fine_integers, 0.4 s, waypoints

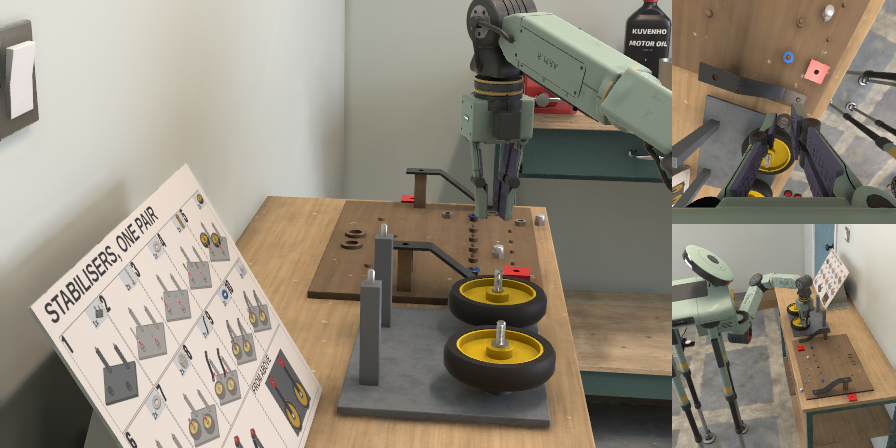R 597 7 144, 0 -1 -100, -97 -24 0, 17. Base. Camera 785 1391 551, 2 -95 -30, -100 -2 0
59681,731,14438,24717,-19317,79,1739,0,0,0

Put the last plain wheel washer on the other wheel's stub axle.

60202,12945,13608,24751,-19345,-25,1275,-10,1,-1
